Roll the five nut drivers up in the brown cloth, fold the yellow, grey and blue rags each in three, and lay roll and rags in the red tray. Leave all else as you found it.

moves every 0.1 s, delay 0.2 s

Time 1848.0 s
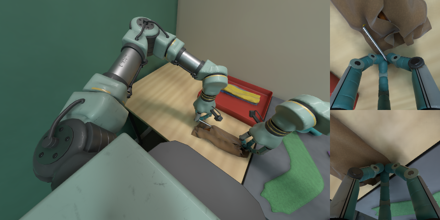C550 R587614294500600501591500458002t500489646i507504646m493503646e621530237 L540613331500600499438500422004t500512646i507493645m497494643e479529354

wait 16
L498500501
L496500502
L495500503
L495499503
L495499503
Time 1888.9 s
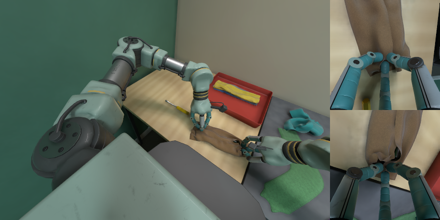C550 R581611290484591539564479574006t500489647i509506646m491506647e630537213 L540611317516591460483463409008t500512647i511494647m490494647e464543358

Rt500506499i500499499m505496499 Lt500501500m505503500
Rt500507499m506496499 Lm506504499
Rt500504498i497498498m504497498 Lt500499499i499500499
Rt500509495i490493495m510493493 Lt500492497i492504496m507504495
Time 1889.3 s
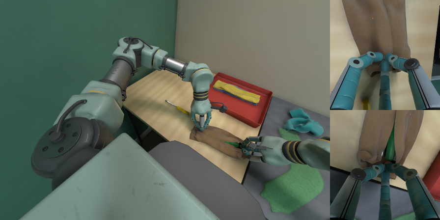C550 R581611290484591539564479574001t500491648i508505648m493505648e630537213 L540611316516591460483463409003t500508647i512494647m494496648e464543358

Rt500514492i483490491m516489489 Lt500487494i486508492m512507490
Rt500517491i480488488m519487486 Lt500485492i483510489m516509487
Rt500517491 Li484509490
hold
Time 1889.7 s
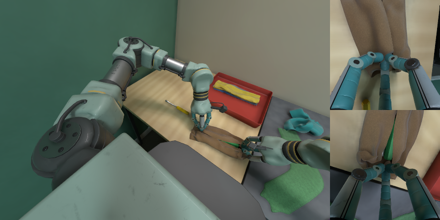C550 R581611290484591539564479574000t500492648i506504647m495505648e630537213 L540611316516591460483463409000t500507647i510494646m496498647e464543358

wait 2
R500497500 L499497500
R501495500 L500495501
R501493501 L501492502
R501492501 L501492502
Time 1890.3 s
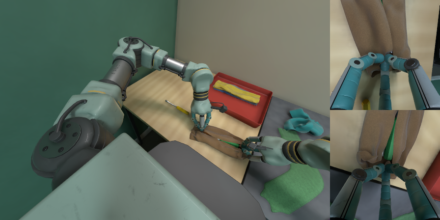C550 R581611290484591539564479574000t500492648i506504647m495505648e630537213 L540611316516591460483463409000t500507646i509494645m496497647e464543358

R502492501 L502491502
R502492500 L501492503
R502492500 L501491503
R502492501 L501492502
